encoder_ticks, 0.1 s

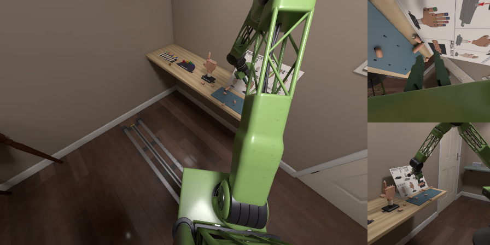R joints 2 41 104 -55 52 6, 833 -189 149, -6 -65 -76, 57 -65 51, 23. Torso joints 574. Base. Camera 12 203 725, 57 7 -82, 12 -99 0
2075,2514,3236,1422,2645,2116,23,574,0,0,2048

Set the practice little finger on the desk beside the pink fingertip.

2090,2534,3250,1408,2633,2033,23,574,0,0,2048
